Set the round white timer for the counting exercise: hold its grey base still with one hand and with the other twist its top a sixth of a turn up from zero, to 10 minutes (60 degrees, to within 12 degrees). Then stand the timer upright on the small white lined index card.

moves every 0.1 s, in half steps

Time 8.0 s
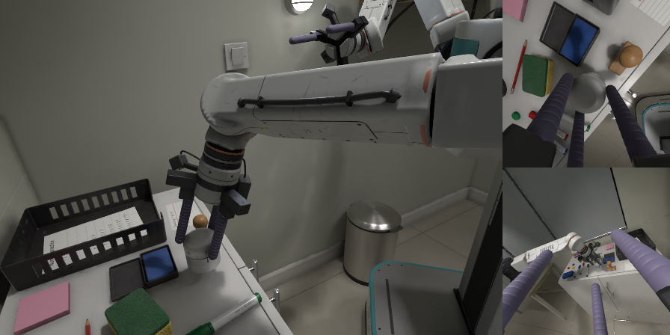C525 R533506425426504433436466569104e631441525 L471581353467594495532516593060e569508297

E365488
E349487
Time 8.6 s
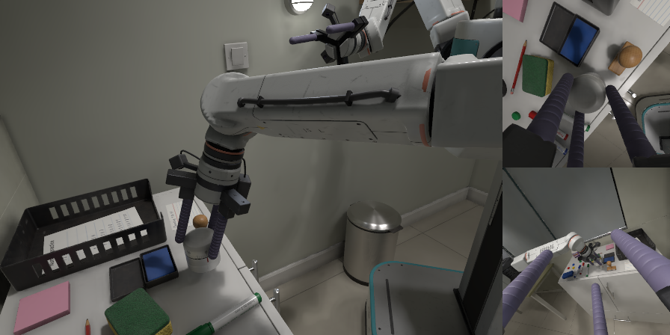C525 R533506425426504433436466569104e631441525 L471581353467594495532516593060e569508297

E388491
E416493
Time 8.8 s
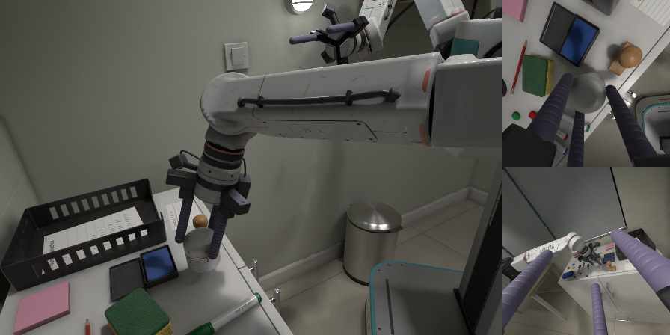C525 R533506425426504433436466569104e631441525 L471581353467594495532516593060e569508297

L503496503 E448495
hold
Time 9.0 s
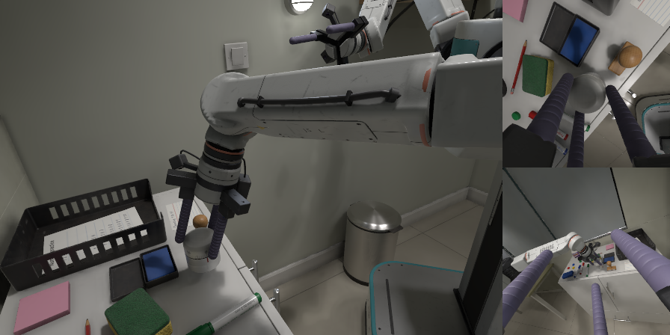C525 R533506425426504433436466569104e631441525 L471581353467594495532516593060e569508297

hold
hold
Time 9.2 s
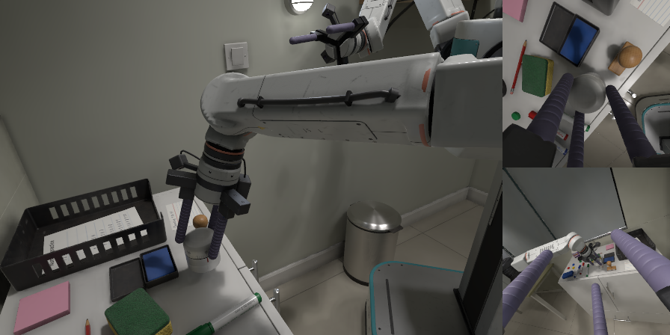C525 R533506425426504433436466569104e631441525 L471581353467594495532516593060e569508297

hold
hold
hold
